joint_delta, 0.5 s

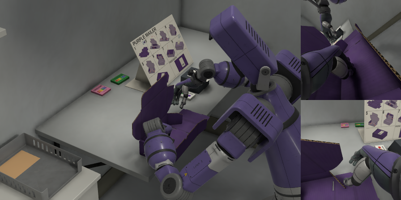R joints 60 50 -29 115 47 -77 77, 536 -195 88, 3 52 -85, 88 -41 -22, 52, tips 15 13 124, 21 80 125, 4 80 125, -13 81 122. L joints 62 30 -41 105 66 -66 -41, 480 16 17, 16 -13 -98, -12 98 -15, 0, tips 11 -44 122, 22 -46 124, 3 -53 125, -13 -51 122. Torso joints 375. Base. Camera -322 1396 1273, 45 -71 -54, -85 -53 0

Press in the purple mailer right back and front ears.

R402514563402699747287507t500497500i500503500m500503500r500503500 L493500494491493503492500t501500500i502496501m500502499r500500500 T499 B500500500
